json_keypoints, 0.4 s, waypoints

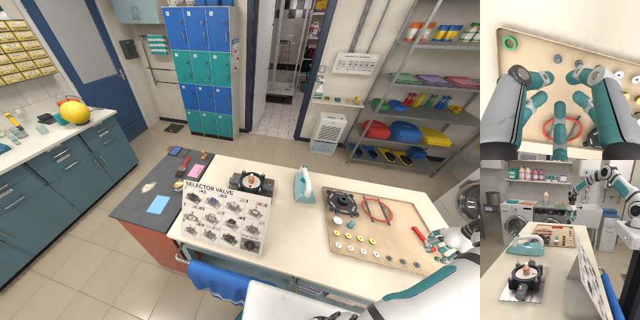R 476 -494 140, -1 1 -100, 63 78 0, 37, tips 0 -27 147, 26 -8 147, 16 22 146, -16 21 147, -26 -8 147. Base. Head 15 41. Camera 23 205 861, 72 20 -66, 26 -97 0
{"arm": {"points": [477.6, -495.4, 259.5, 458.6, -516.6, 139.5, 494.4, -472.0, 139.6], "thumb": [0.0, -26.6, 146.6], "index": [25.6, -8.3, 146.7], "middle": [16.1, 21.6, 146.4], "ring": [-15.6, 21.2, 146.6], "little": [-25.7, -8.3, 146.9]}, "base": [0.0, 0.0, 0.000], "head": [0.263, 0.722]}

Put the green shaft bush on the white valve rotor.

{"arm": {"points": [465.4, -589.4, 223.8, 446.7, -612.1, 103.9, 481.9, -566.1, 103.7], "thumb": [0.0, -26.7, 146.7], "index": [25.6, -8.6, 147.3], "middle": [17.0, 22.4, 146.9], "ring": [-16.4, 21.9, 147.2], "little": [-25.9, -8.5, 147.0]}, "base": [0.0, -0.1, 0.000]}
